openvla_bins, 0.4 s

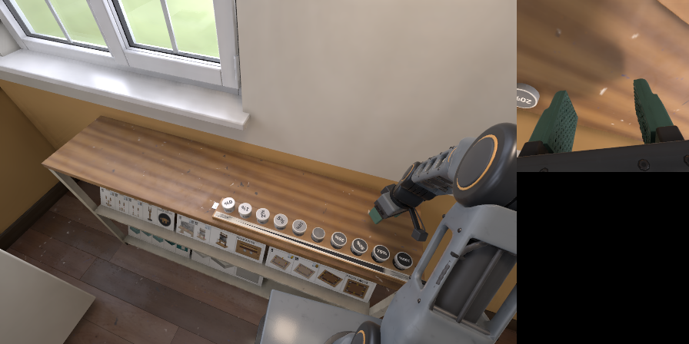R 375 123 739, -4 55 84, -94 26 -22, 58. Base. Camera 718, 0 -64 -77

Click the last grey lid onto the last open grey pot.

172 114 148 127 162 170 158 128 128 128
